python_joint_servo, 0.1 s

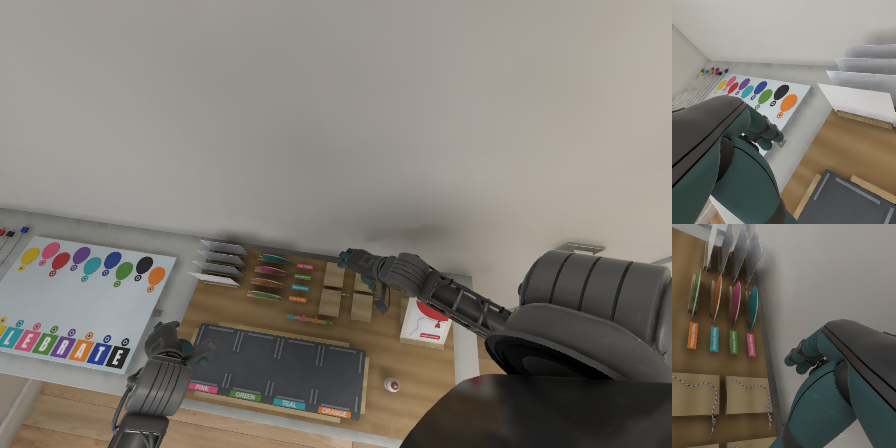R joints -43 13 1 134 4 -54 10, 299 -260 181, 0 0 -100, 100 0 0, 96, tips 15 -12 123, 21 106 124, 4 106 125, -13 107 122. L joints 38 43 -68 110 17 -70 68, 501 142 225, 0 0 -100, -100 0 0, 96, tips 15 12 123, 21 -106 124, 4 -106 125, -13 -107 122. Torso joints 725. Base. Head -50 62. Camera 201 -49 929, 30 -35 -89, -76 -64 0
right.servo_j([-0.750, 0.221, 0.012, 2.334, 0.063, -0.935, 0.179])
right.gripper.move(0.096)
right.move_thumb(0.015, -0.012, 0.123)
right.move_index(0.021, 0.106, 0.124)
right.move_middle(0.004, 0.106, 0.125)
right.move_ring(-0.013, 0.107, 0.122)
left.servo_j([0.659, 0.757, -1.193, 1.919, 0.288, -1.217, 1.186])
left.gripper.move(0.096)
left.move_thumb(0.015, 0.012, 0.123)
left.move_index(0.021, -0.106, 0.124)
left.move_middle(0.004, -0.106, 0.125)
left.move_ring(-0.013, -0.107, 0.122)
torso.move(0.725)
base.move(0.000, 0.000, 0.000)
head.move(-0.871, 1.089)

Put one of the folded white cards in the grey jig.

right.servo_j([-0.748, 0.222, 0.012, 2.334, 0.063, -0.937, 0.179])
left.servo_j([0.661, 0.755, -1.192, 1.917, 0.288, -1.217, 1.185])
base.move(0.012, 0.007, -0.060)
